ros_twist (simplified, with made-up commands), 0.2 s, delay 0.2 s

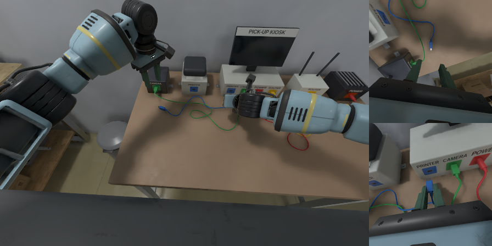R 660 -182 44, 76 1 -65, 1 -100 -1, 15. L 629 148 153, -1 1 -100, -81 59 1, 44. Base. Head 3 55. Camera 187 4 517, 57 3 -82, 5 -100 0

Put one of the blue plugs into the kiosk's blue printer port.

right_twist: {linear: {x: 0.024, y: -0.006, z: -0.003}, angular: {x: -0.02, y: 0.00, z: 0.00}}
right_gripper: {position: 0.000}
left_twist: {linear: {x: -0.010, y: 0.003, z: -0.159}, angular: {x: 0.00, y: 0.00, z: 0.39}}
left_gripper: {position: 0.044}
cmd_vel: {linear: {x: 0.000, y: 0.000}, angular: {z: 0.00}}
head: {pan: 0.00, tilt: 0.00}
